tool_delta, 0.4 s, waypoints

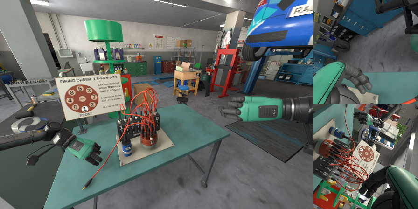R 274 198 358, -15 33 93, -98 5 -18, 24, tips 15 27 124, 23 66 126, 6 67 125, -10 40 66, -21 39 60. L -295 464 339, 24 93 29, -91 10 41, 24, tips 15 -27 124, 24 -66 126, 7 -66 125, -10 -40 66, -21 -39 60. Base. Head 0 22. Camera 1383, 0 44 90, 100 0 0

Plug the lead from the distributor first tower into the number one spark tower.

R500500500500500500501t500500500r500500499l500500500 L548540538501544512501t500500500i500501500m500500500r500500500l500500499 B500500500
